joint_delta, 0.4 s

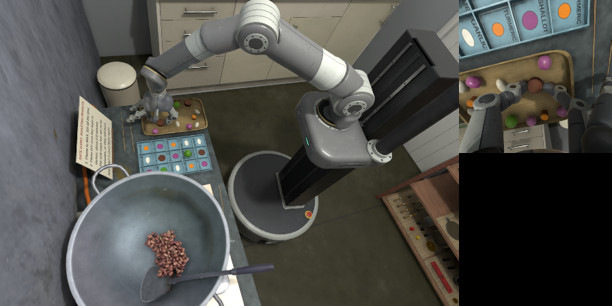R joints 8 60 -11 81 2 47 -29, 678 -165 25, 1 0 -100, 99 -13 1, 30, tips 0 -28 176, 30 124 157, 0 25 178, -30 124 157. Torso joints 776. Base. Camera 615 505 950, -21 -47 -86, -98 11 18

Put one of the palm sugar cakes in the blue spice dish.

R500500500500500500500482t500505499i500488510m500492498r500488510
